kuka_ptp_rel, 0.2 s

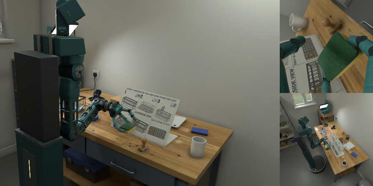R joints -8 -9 126 -95 -87 -117, 343 -195 115, 12 -82 -56, -9 56 -83, 95, tips 0 -56 153, 49 28 153, -49 28 153. Torso joints 707. Base. Camera -717 -979 704, 79 54 -28, 58 -81 7

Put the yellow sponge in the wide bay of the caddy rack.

PTP_REL {A1 0.05, A2 0.09, A3 0.34, A4 0.05, A5 0.08, A6 -0.42}
GRIP(79.7)
SET_middle({middle_x 1.1, middle_y -0.9, middle_z -0.8})
